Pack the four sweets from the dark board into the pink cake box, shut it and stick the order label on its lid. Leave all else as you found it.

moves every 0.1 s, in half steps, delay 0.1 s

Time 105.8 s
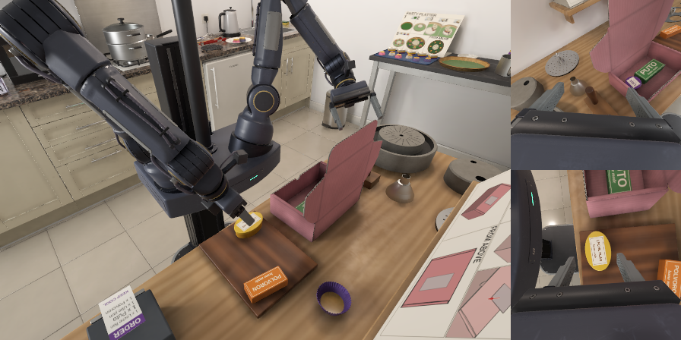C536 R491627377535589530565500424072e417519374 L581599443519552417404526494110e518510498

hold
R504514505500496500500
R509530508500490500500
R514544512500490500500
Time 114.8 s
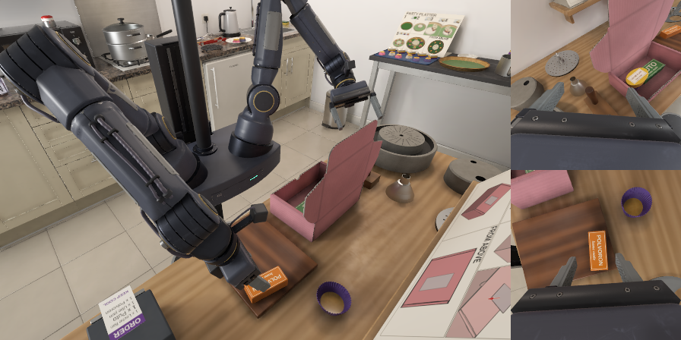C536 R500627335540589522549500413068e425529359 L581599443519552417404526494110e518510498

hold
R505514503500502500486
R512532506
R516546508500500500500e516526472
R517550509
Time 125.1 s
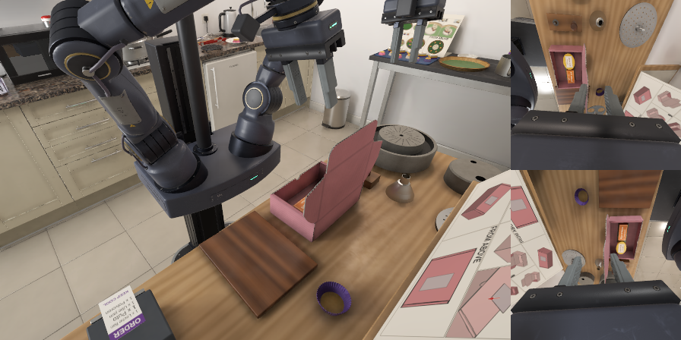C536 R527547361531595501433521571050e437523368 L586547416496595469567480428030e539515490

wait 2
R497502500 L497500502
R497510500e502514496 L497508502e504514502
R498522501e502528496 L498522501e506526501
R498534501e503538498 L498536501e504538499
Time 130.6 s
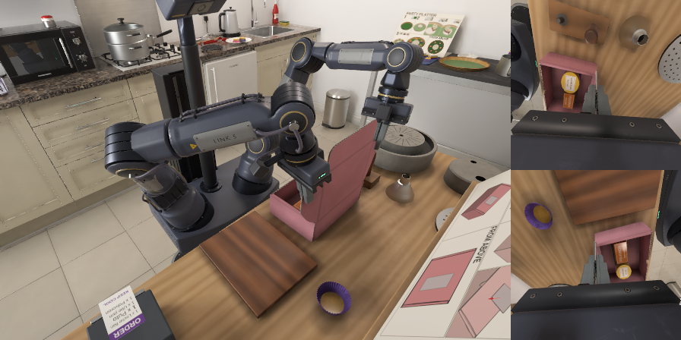C536 R529605365521597513449500586002e442570364 L583605416486597479582499443002e543560488

R491498515501538502500 L485498507500460500500
R494498515501540502500 L484498505501460502500
R494498515500540503500 L484498505503460500500
R495500517498540501500 L484498505502460499500
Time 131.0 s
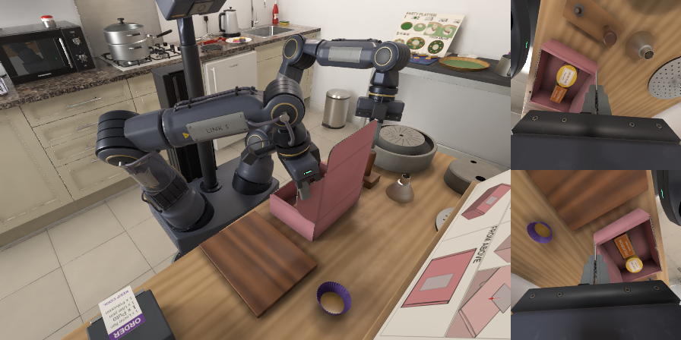C536 R528604368524597506475500597002e438566368 L580605417492597477595500469002e537558492

R495500517500540500500 L482498504500462500500
R495500517500540500500 L482498504500462500500
R498498517500538500500e503494510 L483498501500460500500
R500498516501538502500 L483498501500460500500
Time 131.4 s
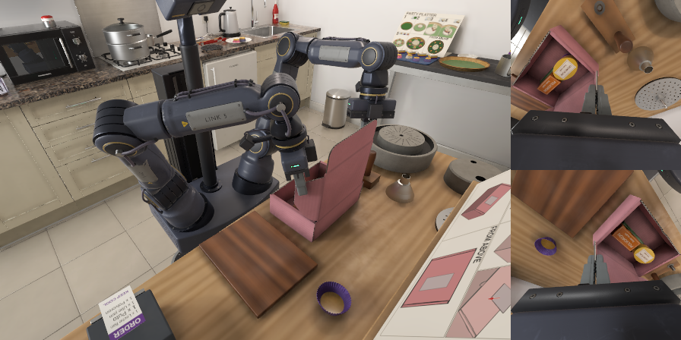C536 R527605371525597499505500600002e436563373 L577605417500597475600500497002e532557495

R500498516501540502500 L483498498501460502500
R501500514500540500500 L483498498500462500500
R502500516500538500500 L483500498500462500500
R502500516499538498500 L483500498500462500500
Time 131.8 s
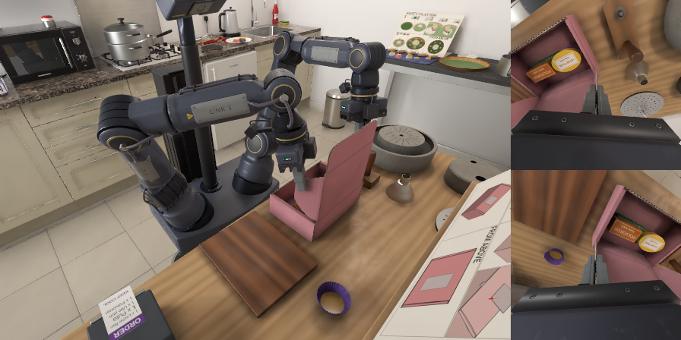C536 R528605374523597492533500594002e437562375 L573605417507597476596500527002e529556497

R502500516499538498500 L483500498499462498500
R501502517496538495500 L482502499495462497500
R499504518494538492500 L480504501491462495500
R496506521490536487500 L477506503487464490500
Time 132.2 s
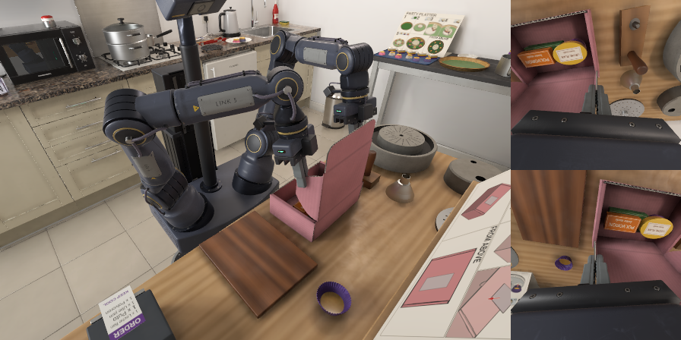C536 R529605378523596483558501581002e439560379 L570605416516596477585499553002e527556499

R492510522486530483500 L475510507483470488500
R489514524483524478500 L474514513478478485500
R483518524479516476500 L475518517474484480500
R482520522476508473500 L477522519473492478500
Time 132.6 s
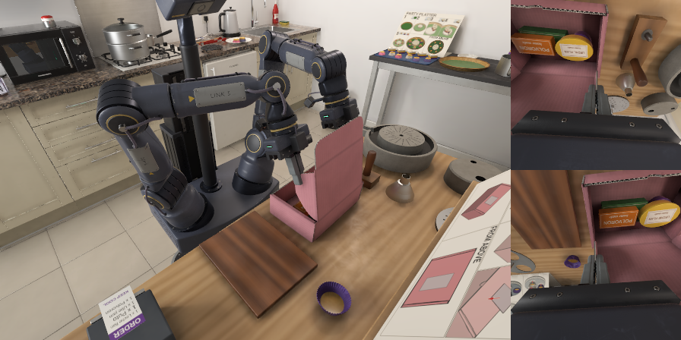C536 R527608383533587464574499567002e432557386 L565608419534587465572500569002e513557510

R481524521473504473500 L479524519473496476500
R482526519474502474500 L481526518473498476500
R482528516473500476500 L484528518473498476500
R484528515473500476500 L484530518473500476500
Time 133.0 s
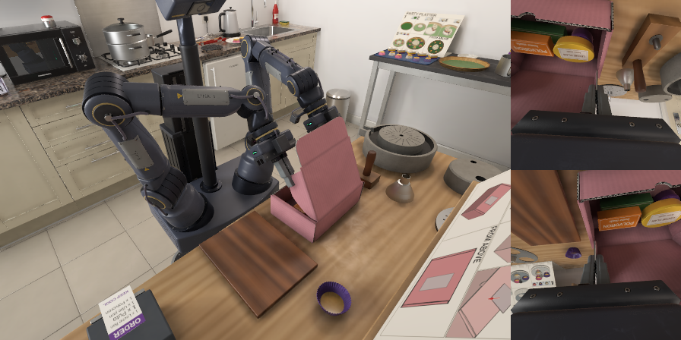C536 R524613386547572449575498566002e425555390 L561613422548572450571502571002e501562519

R486526514477502477500 L486528514477500477500
R490522510482502481500 L490524510481500482500
R495514507487500487500 L493516508488500489500
R497506502
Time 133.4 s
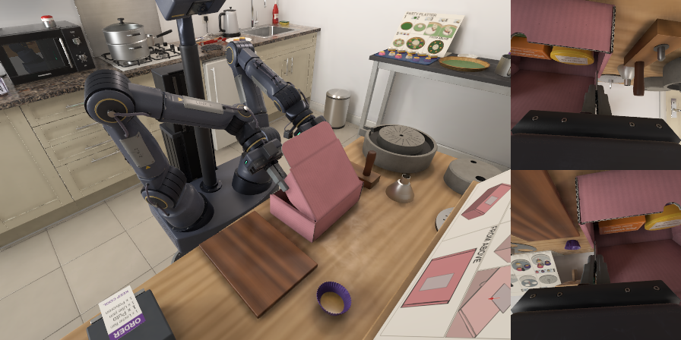C536 R521618389557554438575497566002e425555392 L559618424558554439571502570002e486567524

R498500501 L498502501500500500500
hold
hold
hold
R500500500
R502500499
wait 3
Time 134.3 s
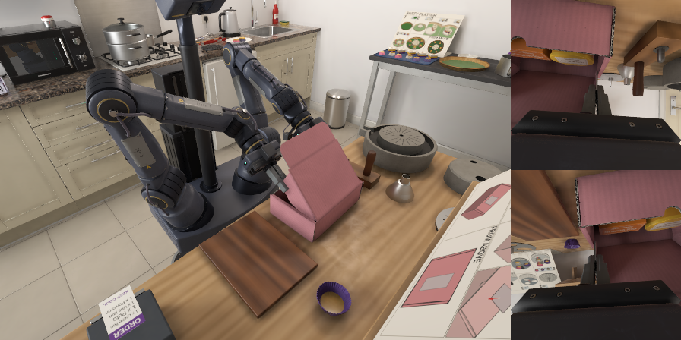C536 R521619389558553437575497566002e425555392 L559619425559553439571502570002e483568524

R499500498500502500524
hold
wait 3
R500500500
hold
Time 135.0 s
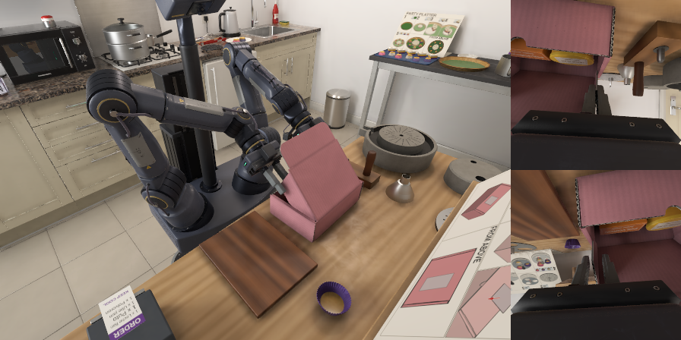C536 R521619389557553437575497566027e426555392 L559619425559552439571502570002e483568524

hold
R490492510
R476478527
R466472535511498501500
